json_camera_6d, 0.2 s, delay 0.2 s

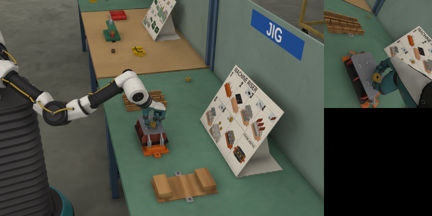R -39 64 1612, -1 87 50, 69 -35 64, 22, tips 14 28 124, 24 66 125, 7 66 125, -10 40 62, -21 39 56. Base. Camera 960, 1 -87 -50
{"arm": {"position": [-0.039, 0.064, 1.612], "rotation": [-0.728, -0.348, 0.590, 0.685, -0.354, 0.637], "gripper": 0.022, "thumb": [0.014, 0.028, 0.124], "index": [0.024, 0.066, 0.125], "middle": [0.007, 0.066, 0.125], "ring": [-0.010, 0.040, 0.062], "little": [-0.021, 0.039, 0.056]}, "base": [0.000, 0.000, 0.000]}

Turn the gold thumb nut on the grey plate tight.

{"arm": {"position": [-0.040, 0.064, 1.612], "rotation": [-0.025, -0.501, 0.865, 1.000, -0.004, 0.027], "gripper": 0.007, "thumb": [0.017, 0.039, 0.122], "index": [0.023, 0.060, 0.124], "middle": [0.006, 0.061, 0.123], "ring": [-0.010, 0.041, 0.058], "little": [-0.021, 0.040, 0.053]}, "base": [0.000, 0.000, 0.000]}
